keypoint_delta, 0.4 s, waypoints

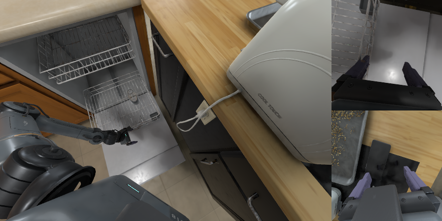R 605 169 -39, 15 97 18, 80 -1 -59, 94. L -250 862 124, 38 91 17, 43 0 -90, 93. Base. Camera 1164, 0 93 36, 100 0 0

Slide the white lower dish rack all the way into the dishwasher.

R499500501501500501501500501 L455502588509497502499496507 B500500500
